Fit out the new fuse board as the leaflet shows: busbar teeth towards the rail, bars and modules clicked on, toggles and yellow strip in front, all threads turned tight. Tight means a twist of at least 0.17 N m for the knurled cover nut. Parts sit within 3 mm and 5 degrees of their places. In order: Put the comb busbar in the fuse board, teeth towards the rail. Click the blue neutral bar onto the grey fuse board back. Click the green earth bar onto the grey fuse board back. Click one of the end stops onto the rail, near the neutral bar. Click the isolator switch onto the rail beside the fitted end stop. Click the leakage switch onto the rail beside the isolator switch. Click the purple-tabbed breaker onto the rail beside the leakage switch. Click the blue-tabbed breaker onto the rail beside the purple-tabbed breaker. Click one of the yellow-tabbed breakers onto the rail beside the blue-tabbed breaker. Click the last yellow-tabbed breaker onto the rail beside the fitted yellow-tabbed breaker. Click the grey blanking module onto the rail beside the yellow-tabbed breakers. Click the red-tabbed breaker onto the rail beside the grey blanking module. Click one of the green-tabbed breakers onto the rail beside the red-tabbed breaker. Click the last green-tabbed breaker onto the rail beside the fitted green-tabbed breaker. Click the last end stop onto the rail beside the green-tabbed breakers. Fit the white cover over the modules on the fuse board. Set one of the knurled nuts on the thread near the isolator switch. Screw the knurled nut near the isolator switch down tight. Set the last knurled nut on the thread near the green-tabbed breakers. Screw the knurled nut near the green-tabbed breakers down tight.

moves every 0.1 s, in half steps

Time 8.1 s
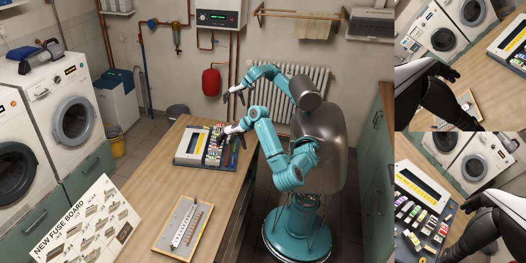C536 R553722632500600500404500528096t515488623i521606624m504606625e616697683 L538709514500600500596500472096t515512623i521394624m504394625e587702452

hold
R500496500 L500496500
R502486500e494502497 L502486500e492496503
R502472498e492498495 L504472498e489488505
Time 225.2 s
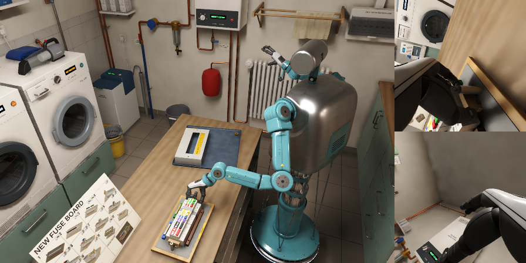C536 R610681707447522582460409499096t515488623i521606624m504606625e716712673 L493779491485591461593500463027t516484624i515424625m505460564e591736481

L500498498
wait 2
L500498500t502475495i503524494
L500496500t500501500i500501500
Li500499500
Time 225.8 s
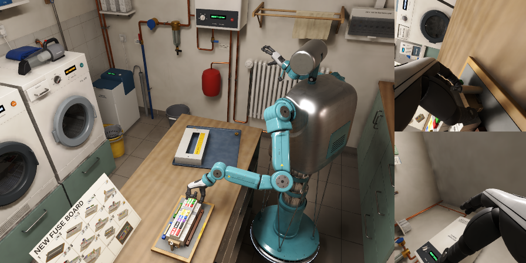C536 R610681707447522582460409499096t515488623i521606624m504606625e716712673 L493779491485591461593499463028t517485624i516424625m505460564e591735480

L502492500t500501500i500499500
L502478500t500501500i500499500
L500460500t500502500i500498500
L500442500t499508500i499492500m500499504
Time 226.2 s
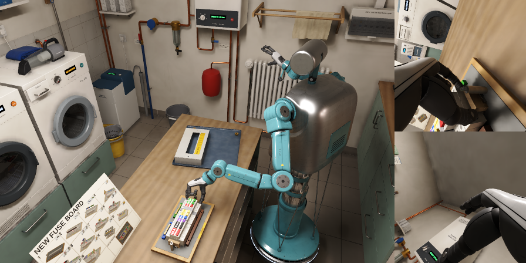C536 R610681707447522582460409499096t515488623i521606624m504606625e716712673 L493774491484591461593500462031t516487624i516421625m505460564e591734479

L500428500t499507500m501499505
L500422500t499504500i500496500m501499506
L500428500m501499505
L500456500m500498505
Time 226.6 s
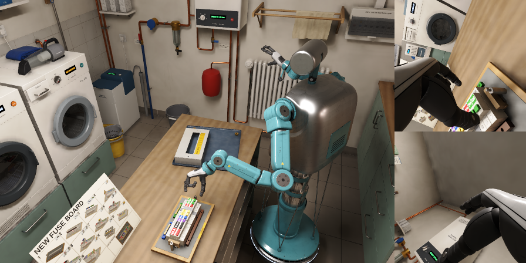C536 R610681707447522582460409499096t515488623i521606624m504606625e716712673 L493758491484591461593500462041t515493624i515415625m506459570e588729475

L500484500t500499500
hold
Lm500499501
hold
Lt500502500i500497500m500500504
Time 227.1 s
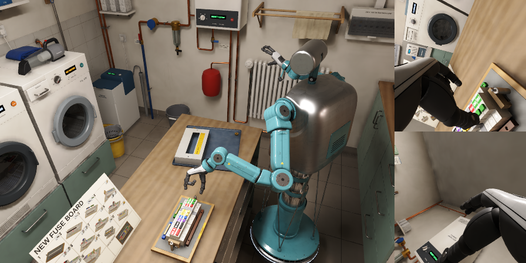C536 R610681707447522582460409499096t515488623i521606624m504606625e716712673 L493756491485591461593500462042t515492624i515415625m506457574e587728475

Lt500508501i502490501m499498521
Lt500515500i504487500m498478542
Lt500517499i505483499m498445546
Lt500512498m499446530
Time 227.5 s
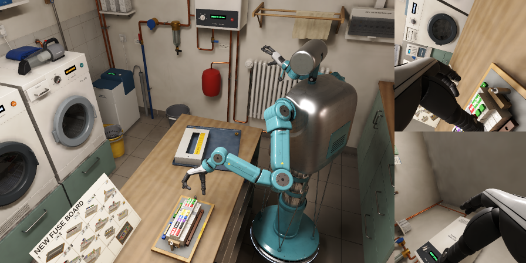C536 R610681707447522582460409499096t515488623i521606624m504606625e716712673 L493756491485591461593500462082t515509624i520399625m504424623e587728475

Lm500458510
Lm500480500
hold
L497500506t500497501i500507501m500503499
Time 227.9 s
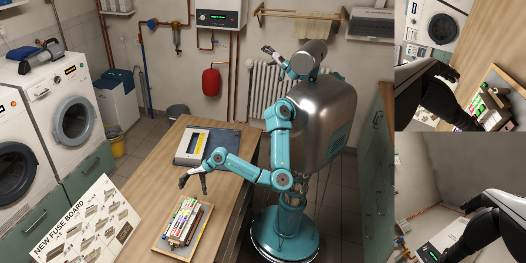C536 R610681707447522582460409499096t515488623i521606624m504606625e716712673 L493756491485591461593500463096t515512623i521395624m504394626e587728475

L495498532502498498500t500492501i500513501m500511499
L489496563506496497500t500489501i500508501m500512500
L484496595509494495500t500488500i501506500m500505500
L481496617511494493500t500496500i500504500m500505500
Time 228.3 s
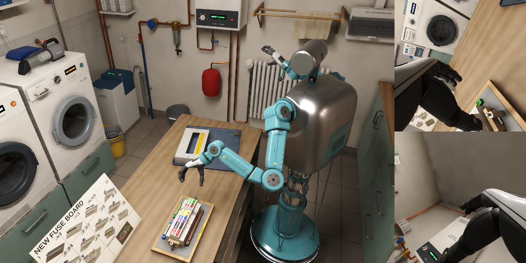C536 R610681707447522582460409499096t515488623i521606624m504606625e716712673 L490756507489593465594499466078t515499624i521406625m504406625e579731478

L482496625511494493500t500499500i500501500m500501500
L482498625511494493500t500491501i500506501m500505500
L480500625513494491500t500498500i500501500m500502500
L480500625513494491500t500493500i500506500m500503500
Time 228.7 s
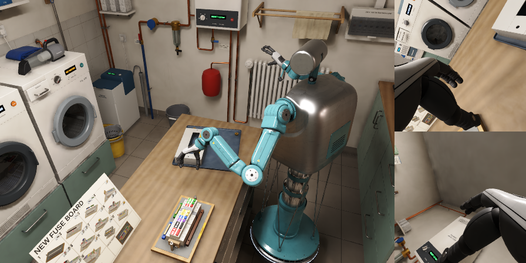C536 R610681707447522582460409499096t515488623i521606624m504606625e716712673 L487756534496596472595496470070t516495625i521411626m504409625e560733487

L480502625513494493500t500503499i500499499m500500501
L480502625513494495500i500498500m500499500
L482504625513494493500m500499500
L482506625513494493500
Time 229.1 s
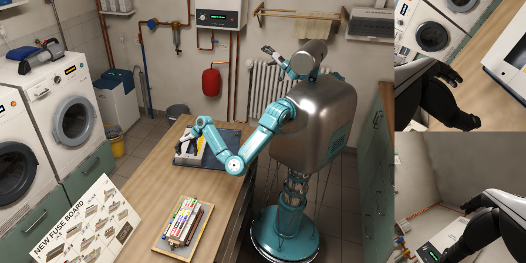C536 R610681707447522582460409499096t515488623i521606624m504606625e716712673 L483757561502598480596493475073t515497624i521409625m504409625e544733504

L482506627515494494500
L480508627515496496500
L480510627515496496500
L482510625515494496500
